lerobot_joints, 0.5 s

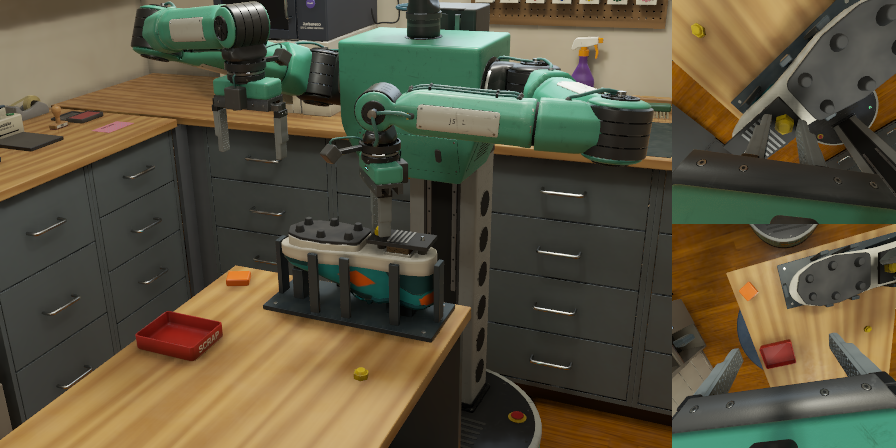R joints 114 29 -93 95 -69 97 -114, 569 -99 1157, 0 0 -100, 0 100 0, 110. L joints 96 37 -87 114 96 -94 -150, 507 117 1024, 1 0 -100, -74 -67 -1, 32. Torso joints 613. Base. Camera 1653 692 1547, -80 -47 -37, -49 87 -4
{"right_j1.pos": 113.8, "right_j2.pos": 29.1, "right_j3.pos": -93.0, "right_j4.pos": 94.6, "right_j5.pos": -68.7, "right_j6.pos": 96.8, "right_j7.pos": -113.8, "right_grip.pos": 100, "left_j1.pos": 95.5, "left_j2.pos": 36.6, "left_j3.pos": -86.9, "left_j4.pos": 113.9, "left_j5.pos": 96.0, "left_j6.pos": -94.0, "left_j7.pos": -150.3, "left_grip.pos": 29, "t1.pos": 612.5, "forward.pos": 0.0, "left.pos": 0.0, "turn_left.pos": 0.0}

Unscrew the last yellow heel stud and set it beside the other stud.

{"right_j1.pos": 113.8, "right_j2.pos": 29.1, "right_j3.pos": -93.0, "right_j4.pos": 94.6, "right_j5.pos": -68.7, "right_j6.pos": 96.8, "right_j7.pos": -113.8, "right_grip.pos": 100, "left_j1.pos": 95.6, "left_j2.pos": 36.5, "left_j3.pos": -86.9, "left_j4.pos": 113.8, "left_j5.pos": 96.1, "left_j6.pos": -94.0, "left_j7.pos": -149.5, "left_grip.pos": 0, "t1.pos": 612.5, "forward.pos": -0.1, "left.pos": 0.1, "turn_left.pos": 0.0}
